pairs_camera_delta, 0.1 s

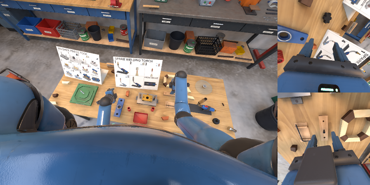R 296 -20 926, -1 43 90, 5 -90 43, 50. L -213 9 869, -2 -24 97, -19 -95 -24, 65. Base. Camera 923, 0 -44 -90

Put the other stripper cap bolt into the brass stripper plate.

R: position x=+0 y=+1 z=+2 rotation rx=+0.1 ry=+0.1 rz=+0.1 | L: position x=+0 y=+0 z=+0 rotation rx=+0.1 ry=+0.1 rz=+0.1 | base forward=+0 left=+0 turn_left=+0.0
